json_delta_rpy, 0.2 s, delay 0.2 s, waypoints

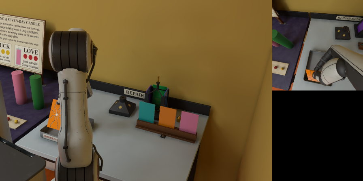R 385 382 1032, -51 44 -74, 82 0 -57, 0, tips 21 56 176, 23 76 178, 9 64 89, -14 61 80, -31 59 73. Base. Camera -410 -451 1667, 77 44 -45, 51 -86 4

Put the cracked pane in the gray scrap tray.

{"arm": {"position": {"x": 1.1, "y": -1.7, "z": -7.2}, "rotation": {"roll": 0.4, "pitch": -0.5, "yaw": 0.0}, "thumb": {"thumb_x": 2.6, "thumb_y": 12.2, "thumb_z": -4.1}, "index": {"index_x": 1.6, "index_y": -11.8, "index_z": -4.2}, "middle": {"middle_x": 0.0, "middle_y": -0.1, "middle_z": -0.3}, "ring": {"ring_x": -0.1, "ring_y": -0.8, "ring_z": -0.4}, "little": {"little_x": 0.7, "little_y": -0.5, "little_z": 0.6}}, "base": {"forward": -0.1, "left": -0.5, "turn_left": 0.0}}
